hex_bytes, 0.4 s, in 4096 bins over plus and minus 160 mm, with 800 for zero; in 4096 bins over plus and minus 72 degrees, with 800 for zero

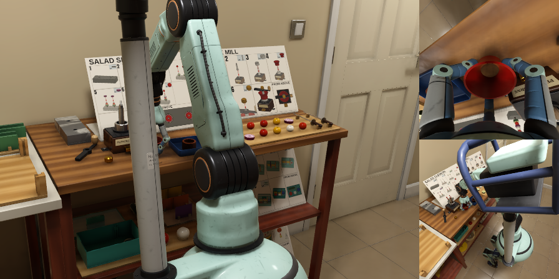R -167 572 1362, 0 100 1, -87 0 49, 50, tips 0 -31 146, 29 17 146, -30 17 146. Base. Camera 600, 1 37 93, 100 -4 0

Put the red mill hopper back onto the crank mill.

7F68004118068027EABFB8008008008057F4806800800800800800800
